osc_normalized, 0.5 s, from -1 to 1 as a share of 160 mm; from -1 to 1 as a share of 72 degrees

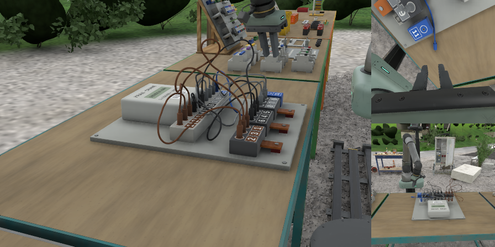R 379 134 957, -18 -26 -95, 92 -38 -7, 21. Base. Camera 195 1307 1170, 34 -87 -35, -93 -36 -1

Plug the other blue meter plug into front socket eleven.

[-0.009, -0.028, -0.524, -0.033, -0.039, -0.049, 0.62, 0.000, 0.000, 0.000]
